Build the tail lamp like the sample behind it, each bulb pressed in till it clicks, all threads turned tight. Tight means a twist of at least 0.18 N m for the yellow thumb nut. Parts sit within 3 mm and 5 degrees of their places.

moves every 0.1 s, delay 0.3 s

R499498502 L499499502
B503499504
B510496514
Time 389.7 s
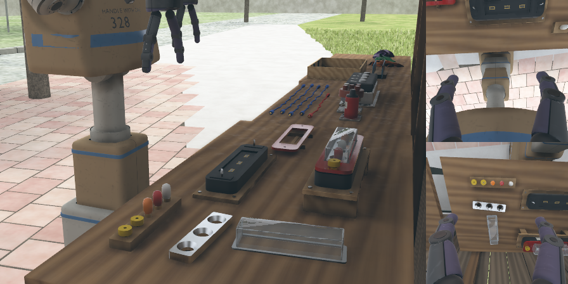C516 R473531497500600500536500593126t500426646i500574647e448450547 L479530599500600500464500407126t500575646i500426647e485450654

B520492527
B528488539
B534486546
B536486549
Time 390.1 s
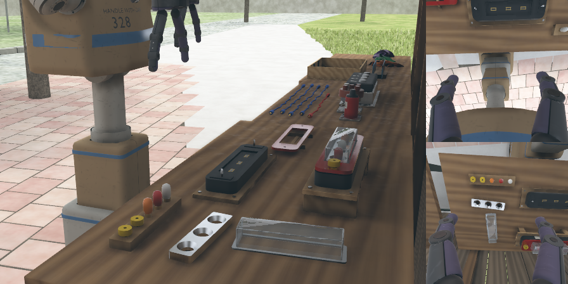C516 R478531497500600500534500594126t500426646i500574647e451450546 L481529599500600500466500406126t500575646i500426647e486450654

B534487546
B528489539
B519492526
B509496512
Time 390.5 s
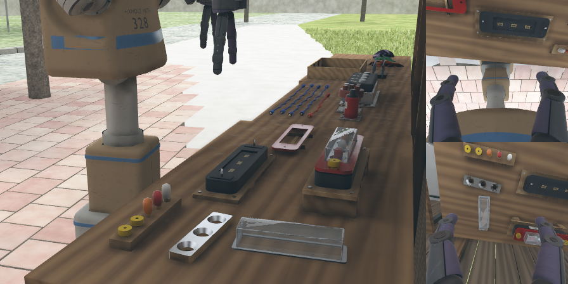C516 R507532496500600500521500598126t500426646i500574647e471450542 L497530597500600500479500402126t500575646i500426647e493450653

hold
hold
hold
hold
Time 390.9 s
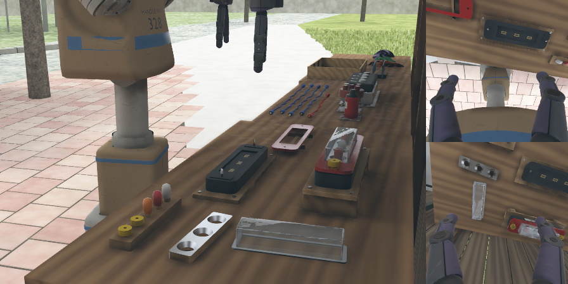C516 R521531497500600500515500599126t500426646i500574647e485450542 L504530598500600500485500401126t500575646i500426647e498450654

hold
B501496492
B502489480
R497498500 B502485474
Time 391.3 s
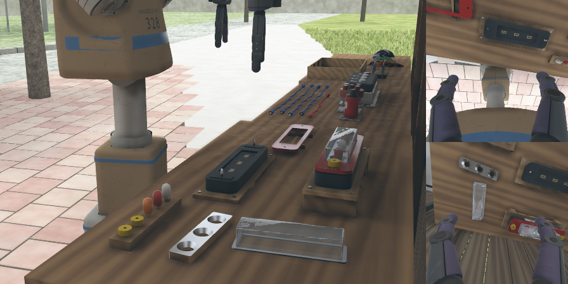C516 R520531497500600500515500599126t500426646i500574647e485450541 L503530598500600500485500401126t500575646i500426647e498450653

B502489481
hold
hold
hold
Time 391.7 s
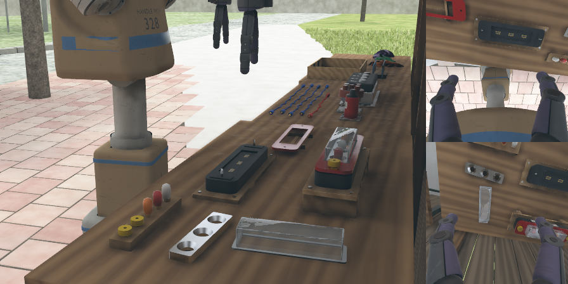C516 R514531489500600500520500598126t500426646i500574647e482450535 L502530590500600500480500402126t500575646i500426647e499450647

hold
hold
hold
hold
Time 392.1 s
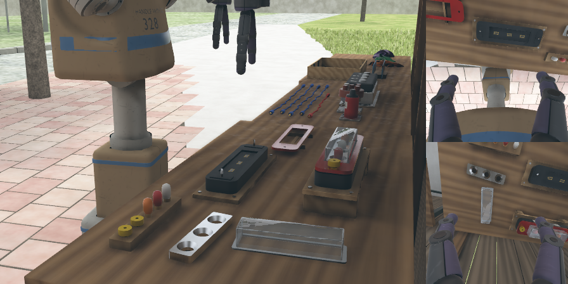C516 R513531488500600500521500598126t500426646i500574647e481450534 L503530590500600500479500402126t500575646i500426647e501450645

hold
hold
hold
hold
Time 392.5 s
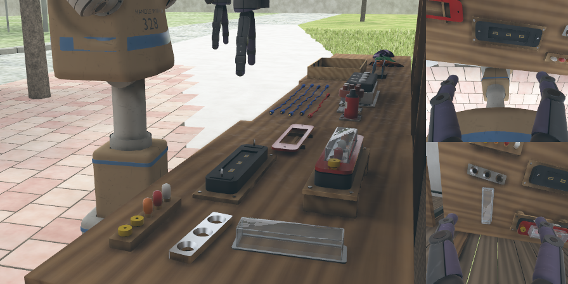C516 R513531487500600500521500598126t500426646i500574647e481450533 L502530589500600500479500402126t500575646i500426647e500450644

R498500499
R496502497499500502500
R494505495497499504500
R492507492496499505500
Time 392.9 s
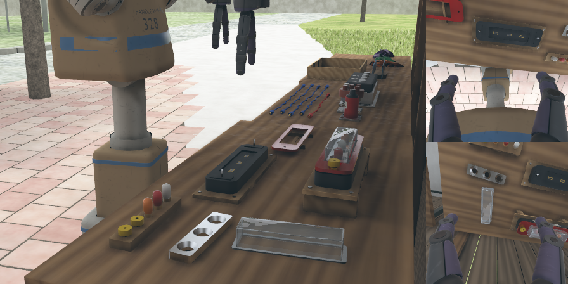C516 R513531488500600500521500598126t500426646i500574647e481450533 L502530590500600500479500402126t500575646i500426647e500450645

R489510489495499507500
R485512485494499509500e508512496
R482515483494498511500e509514496
R479516480493498514500e511518496
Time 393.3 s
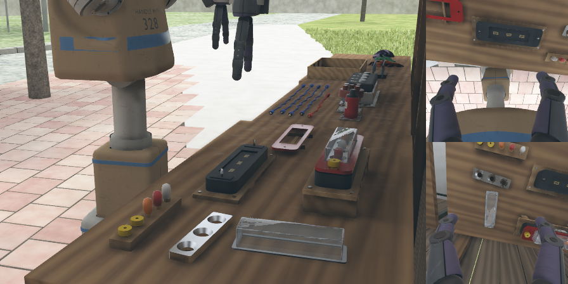C516 R511534484494600496520505598126t500426646i500574647e482452533 L502530590500600500479500402126t500575646i500426647e500450645

R477516478491497515500e513521498
R474516477491497517500e514525499
R470515475490496520500e515529499
R468513474490496522500e514532498
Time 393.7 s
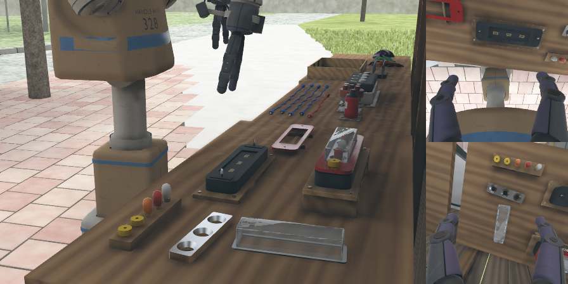C516 R503541476477596487515517597126t500426646i500574647e486458532 L502530589500600500479500402126t500575646i500426647e500450645

R465511474490496524500e513535499
R463508475490496525500e512539499
R463504476491496527500e512543499
R465500479491496529500e509544500
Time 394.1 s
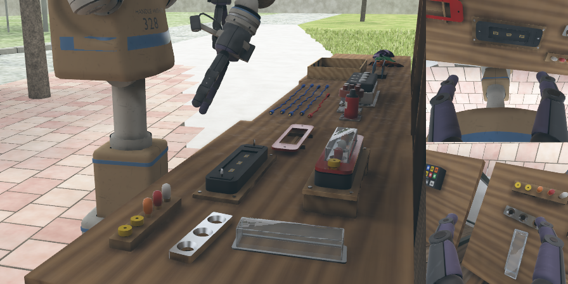C516 R490547464452584474503532595126t500426646i500574647e492469532 L502530590500600500479500402126t500575646i500426647e500450645

R465497482491497530500e507546501
R467494487491497531500e504551504
R470492491491498532500e500553504
R474491496492499533500e496554503
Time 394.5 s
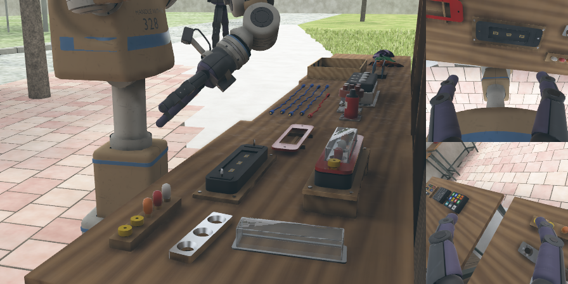C516 R475549454425555462483540590126t500426646i500574647e496485532 L502530589500600500479500402126t500575646i500426647e500450645

R478491501492500533500e492556504
R481493507492500533500e488558506
R484495513491501531500
R486497518491501530500
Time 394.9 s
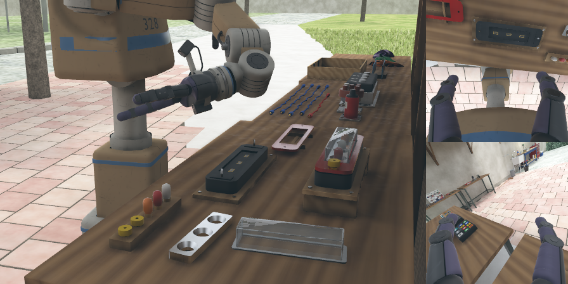C516 R462545450411512456463537585126t500426646i500574647e497506534 L502530590500600500479500402126t500575646i500426647e500450645

R490497519489500528500
R499492517485496525500e466554506
R515477509481489520500e466545503
R533461499480482516500
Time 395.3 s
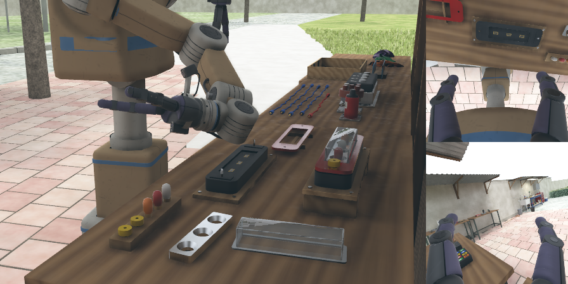C516 R457542455415468459450528582126t500426646i500574647e490528537 L502530590500600500479500402126t500575646i500426647e500450645

R545448493482479515500
R551441493485480519500
R551440498488486528500
R552443506490494540500
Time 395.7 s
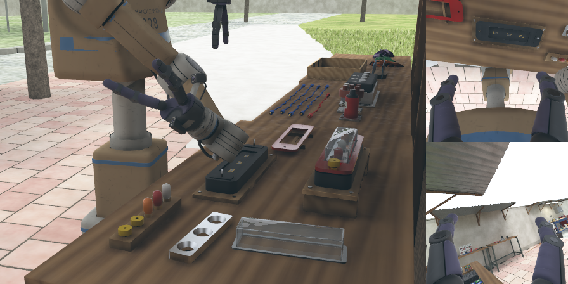C516 R463533457432440459432531567126t500426646i500574647e478546540 L502530589500600500479500402126t500575646i500426647e500450645

R555451516489505550500
R563457531482515557500e441529467
R569463548471521555500e444518454
R569466563460521546500e454503442
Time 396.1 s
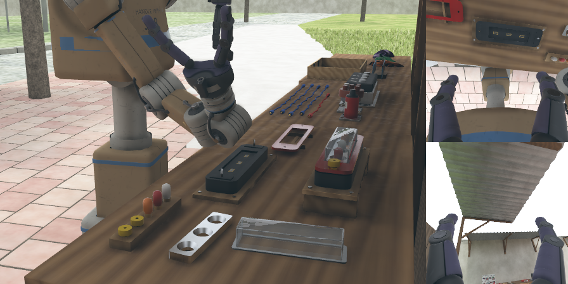C516 R489507456476411462412503548126t500426646i500574647e467556536 L502530589500600500479500402126t500575646i500426647e500450645

R561473568453518534500e467488433
R550482566449515525500e477475430
R539497560447513520500e483466433
R531512556445512517500e484458436
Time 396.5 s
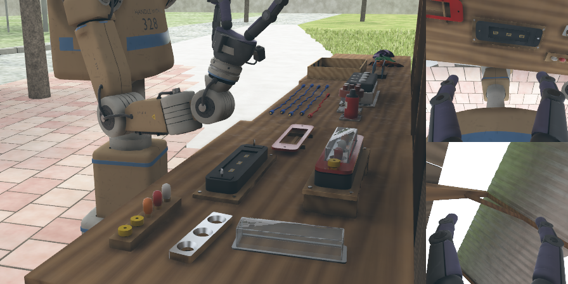C516 R519493478537407501439477576126t500426646i500574647e446563520 L502530589500600500479500402126t500575646i500426647e500450645

R523529550444510515500e485452441
R517545545443505514500e489446447
R510555543446499514500e497443455
R504553538457493515500e506449469
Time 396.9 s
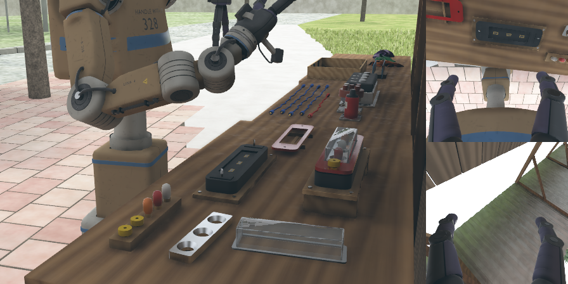C516 R535497503563441550455525586126t500426646i500574647e438552494 L502530589500600500479500402126t500575646i500426647e500450645

R499544534470490517500e514458480
R496537531478490518500e519465487
R494532525482491518500e520469491
R491531518483493518500e519470493
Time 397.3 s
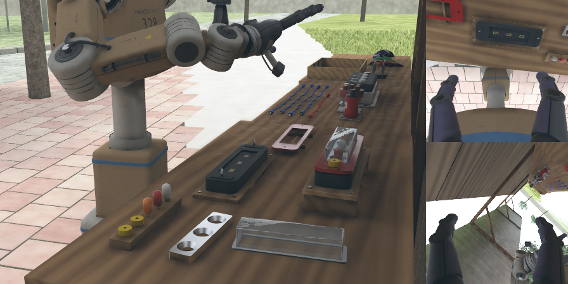C516 R540518519567492574445561557126t500426646i500574647e436532477 L502530589500600500479500402126t500575646i500426647e500450645

R488531509484496518500e514473495
R485531501484497518500e512472496
R484530492484499517500e509474497
R483528485484501516500e508475497
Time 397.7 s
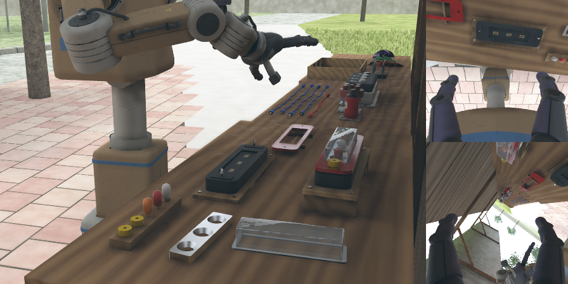C516 R537537530552533579422555529126t500426646i500574647e442519473 L502530590500600500479500402126t500575646i500426647e500450645

R481527480484502515500e506476497
R479524476484503515500e504477498
R478521472485505514500e500478498
R478518469486506513500e499480498
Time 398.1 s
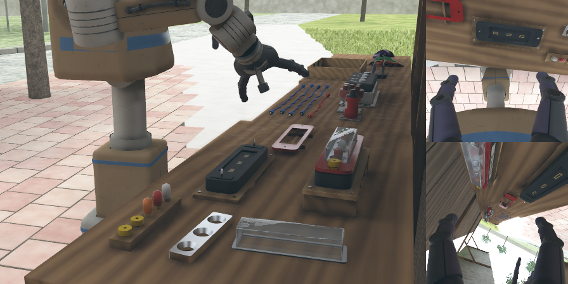C516 R531549526542557570411542520126t500426646i500574647e445508471 L502530589500600500479500402126t500575646i500426647e500450645

R477516467486506513500e500483499
R476513467487506512500e498483499
R476511468488507511500e496484498
R476509470489507510500e496485500
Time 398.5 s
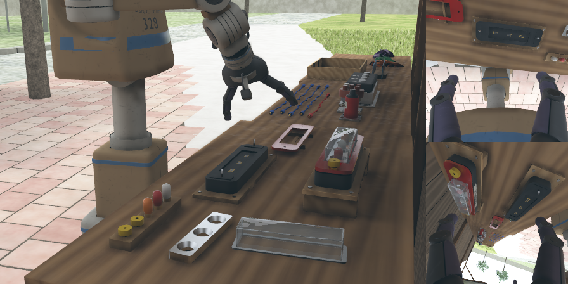C516 R521560512532580551405525519126t500426646i500574647e444499470 L502530589500600500479500402126t500575646i500426647e500450645

R476507470490507510500e497487500
R476505472491507509500e496489500
R477504474492507508500e497491501
R478503478493506508500e497492500
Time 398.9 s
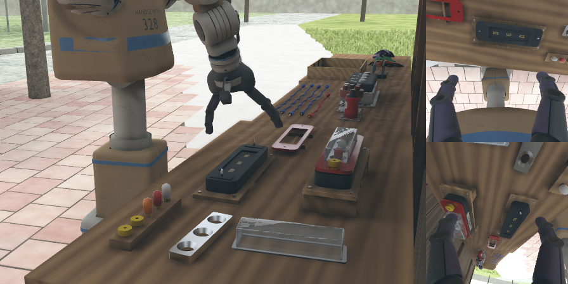C516 R511566498523591535404514525126t500426646i500574647e442493469 L502530589500600500479500402126t500575646i500426647e500450645

R479502479493506507500e497494500
R481501482494506506500e497495500
R482500485495505505500e496494500
R484500487495504505500e497493500
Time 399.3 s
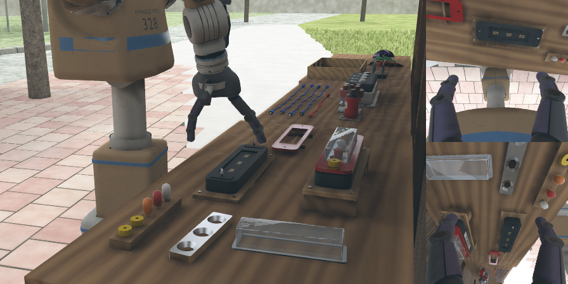C516 R502568486515596524406506533126t500426646i500574647e439489469 L502530589500600500479500402126t500575646i500426647e500450645

R486500489496503504500
R489499492497503503500
R491499494498503503500
R493499496498502502500
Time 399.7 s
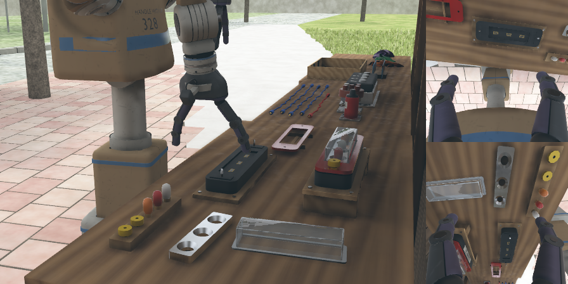C516 R495569480510598517408502539126t500426646i500574647e436487468 L502530589500600500479500402126t500575646i500426647e500450645

R496499498
R497498500
hold
R499498502
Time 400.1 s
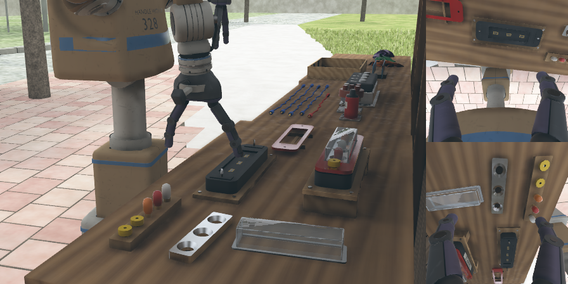C516 R491569476506599513410500543126t500426646i500574647e435487468 L502530589500600500479500402126t500575646i500426647e500450645

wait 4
R498497503
hold
R498497502
hold
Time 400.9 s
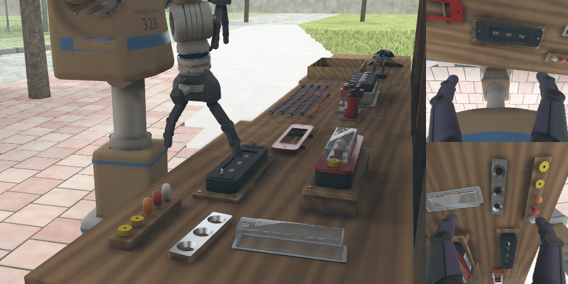C516 R491569476506599513410500543126t500426646i500574647e435487468 L502530589500600500479500402126t500575646i500426647e500450645

hold
R499509502t500504500i500495500 L505505509499496501500t500496500i500505500e505501506
R499520502t500512500i500488500 L512512518499492502500t500488500i500512500e513503515
R500534502t500512500 L521519527498488503500t500488500i500512500e523510525
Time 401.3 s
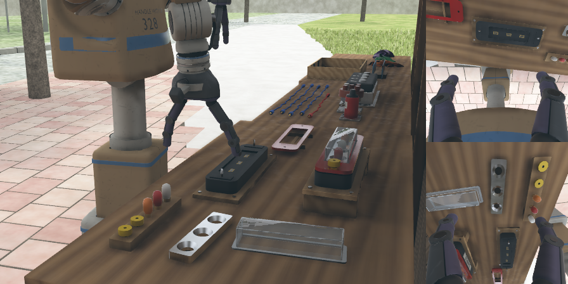C516 R491569476506599513410500543126t500426646i500574647e434487468 L502530589500600500479500402126t500575646i500426647e500450645

R500543502t500510500i500489500 L526524533497485505500t500490500i500511500e529517532
R499548501t500507500i500489500e511521500 L529527537497483505500t500493500i500504500
R498546501500501500500t500505500i500489500e512523502 L529528538497482505500i500504500
R498536501t500505500i500489500 L528527537498482505500t500494502i500518501
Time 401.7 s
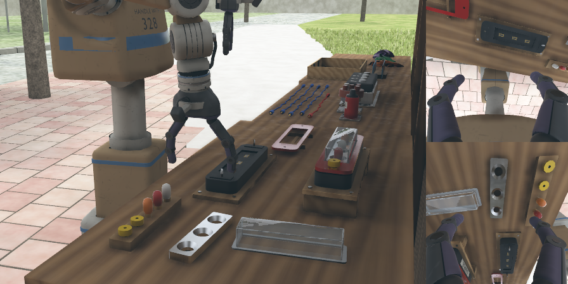C516 R491579476506599513410500543108t500437646i500562647e436489468 L509536597497600498492498400109t500563646i500438647e506452651

R498524501t500506500i500489500 L528527537498482505500t500502500i500502500
R498512501t500507500i500489500 L528527537497482504500t500495500i500512500
Rt500508500i500490500 L529528538497482504500t500501499i500493499
Rt500508500i500496500 L529527537497483505500t500501499i500494499
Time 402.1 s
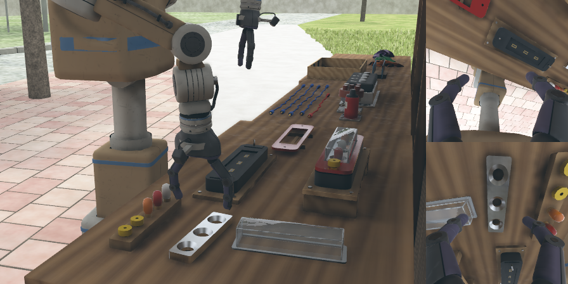C516 R491597476505599513410499543089t500444646i500550647e441497469 L521548612490599492518494402091t500556647i500449648e517461668

R499498501t500508500i500497500 L529527537497483505500
Rt500508500 L528527536498482504500
Rt500501500i500491499 L528527537498482504500
Rt500516497i500470492 L529528538497482504500
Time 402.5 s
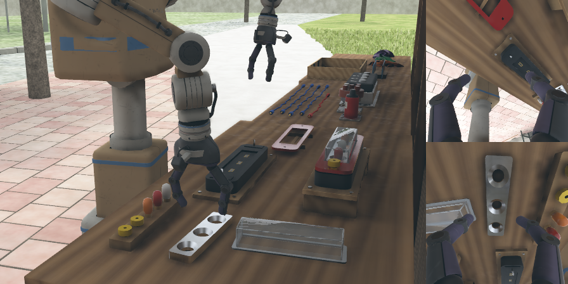C516 R491599476506599513410500543069t500454646i500540647e442498469 L534560627485598484543492410095t500557646i500445647e522472684

Rt500505499i500493499 L529527537497483504500
Rt500501500i500508501 L528527536498483504500
Rt500494501 L528527536498482504500
L528527536497482504500
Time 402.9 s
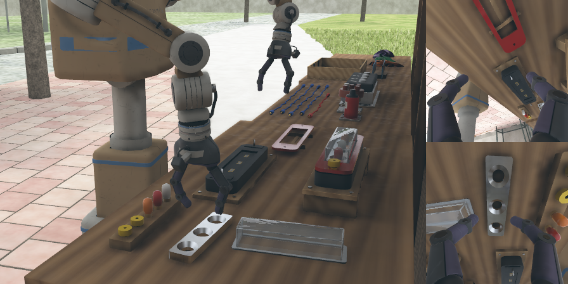C516 R491600476506599513410500544053t500461646i500530646e441498469 L545570640484596478563493423098t500558646i500443647e523482695

L528528537497482505500
Ri500502500 L527527536497483504500
L526528534498483504500
L520523527499487503500
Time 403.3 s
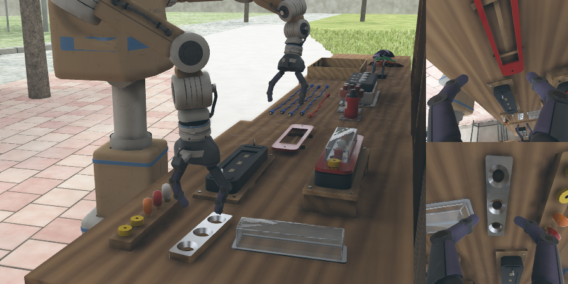C516 R491599476506599513410500544059t500462646i500537647e441498469 L559584656483594469583496444098t500558646i500443647e523491699

L514516517499491501500
L507507508
L501502503
L498499501
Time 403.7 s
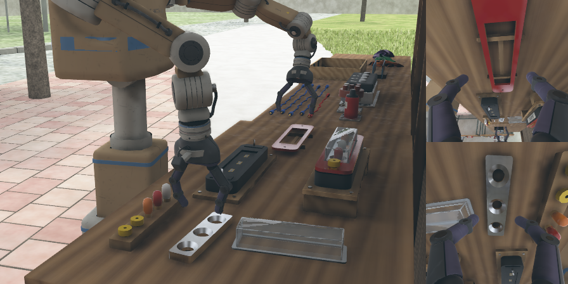C516 R491599476506599513410500543060t500461646i500538646e441498469 L569594668484591463592500462098t500558646i500443647e525504692

hold
hold
hold
L497498501
L496497501
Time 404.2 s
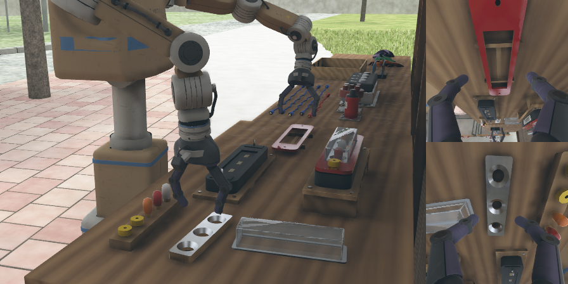C516 R491599476506599513410500543060t500461646i500538646e441498469 L570596670486591462593500464098t500558646i500443647e525508690

L496497501
hold
hold
R499500501
R500509503
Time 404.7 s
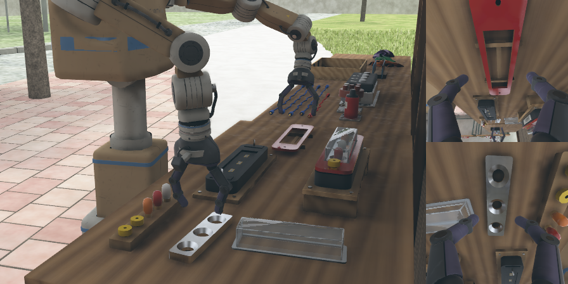C516 R491599476506599513410500543060t500461646i500538646e441498469 L570596670486592462593500464098t500558646i500443647e525507691

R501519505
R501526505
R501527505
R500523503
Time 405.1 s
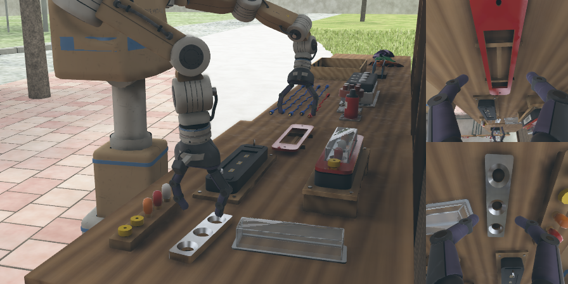C516 R491602477506599513410499543060t500461646i500538646e442499469 L570596670486592462593500464098t500558646i500443647e525507691

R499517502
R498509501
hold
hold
